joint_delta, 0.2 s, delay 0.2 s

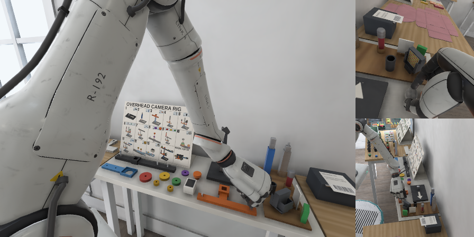R joints -1 24 126 -91 42 151, 601 -115 34, 33 3 -94, 10 -99 1, 12, tips 22 43 177, 22 89 178, 9 64 89, -14 61 79, -31 60 72. Torso joints 472. Camera 74 -211 481, 72 62 -31, 65 -76 1

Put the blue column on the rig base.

R514499501510468507488t501515496i502485496m500500500r500500500l501500500
